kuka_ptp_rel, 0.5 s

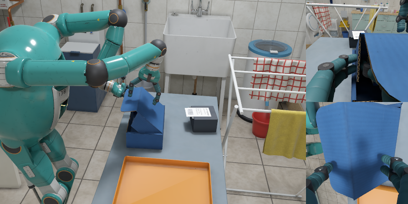R joints 101 26 -72 61 104 -100 55, 494 -11 192, -25 -1 -97, 97 3 -25, 93, tips 0 -56 145, 12 54 147, -12 54 146. L joints 117 21 -140 129 -164 97 73, 474 104 122, 95 -2 -31, -3 -100 -1, 0, tips 0 8 145, 12 -6 146, -12 -6 146. Torso joints 476. Base. Camera 652 -1233 902, -8 86 -51, 99 10 2

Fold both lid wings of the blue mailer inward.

R: PTP_REL {A1 -0.34, A2 -0.20, A3 -0.14, A4 -0.48, A5 -0.40, A6 0.17, A7 -0.95}
R: GRIP(93.3)
L: PTP_REL {A1 -0.32, A2 -0.67, A3 0.26, A4 0.69, A5 0.65, A6 1.40, A7 0.51}
L: GRIP(12.9)
L: SET_thumb({thumb_x 0.0, thumb_y 22.3, thumb_z 5.5})
L: SET_index({index_x 0.0, index_y -23.3, index_z 5.1})
L: SET_middle({middle_x 0.0, middle_y -18.0, middle_z 2.9})
